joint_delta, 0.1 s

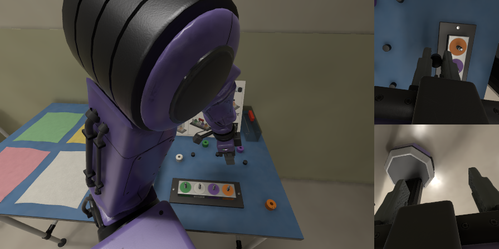R joints 169 -17 -27 126 42 -64 -23, 376 -351 198, 0 0 -100, 0 -100 0, 94. L joints 170 -15 -14 133 66 -49 -83, 414 248 154, 22 -22 -95, -71 -71 0, 18. Torso joints 741. Base. Head 55 42. Camera 99 69 614, 43 61 -67, 82 -57 0

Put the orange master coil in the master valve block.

R501500500501500501499500 L501500500501500500500482 B500500575
